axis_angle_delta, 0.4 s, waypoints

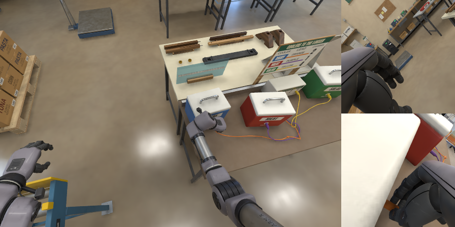R 526 -358 839, 7 0 -100, 3 -100 0, 5, tips 14 36 124, 21 58 126, 5 55 125, -12 43 56, -28 40 51. L 489 394 1075, 38 8 -92, -92 17 -36, 40, tips 15 -19 124, 23 -75 126, 5 -74 125, -13 -75 122, -34 -75 110. Base. Head -15 60. Camera 224 -17 1659, 48 -13 -87, -26 -97 0

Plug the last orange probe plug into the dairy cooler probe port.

right position: 2.7 0.5 0.5; rotation: 0.29 -0.88 0.38 0.3; gripper: 0.0; thumb: 0.7 3.9 -2.2; index: -0.2 -2.4 -1.1; middle: 0.0 -1.9 -1.1; ring: 0.0 -0.1 0.0; little: 0.0 0.0 0.0
left position: 0.1 0.0 0.0; gripper: 4.0; thumb: 0.0 0.0 0.0; index: 0.0 0.1 0.0; middle: 0.0 0.0 0.0; ring: 0.0 0.0 0.0; little: 0.0 0.0 0.0
base: 0.0 0.0 0.0
